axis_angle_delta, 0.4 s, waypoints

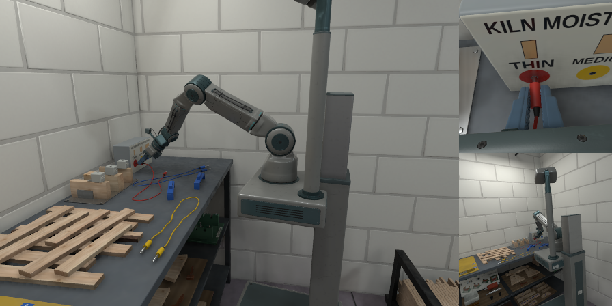R 783 -89 59, 72 13 -68, 17 -98 0, 13. Base. Camera -123 1143 467, 32 -92 -24, -95 -32 0

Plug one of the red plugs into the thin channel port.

position: 2.1 0.3 0.0; rotation: -0.01 -0.87 -0.49 0.4; gripper: 0.0
base: 0.0 0.0 0.0
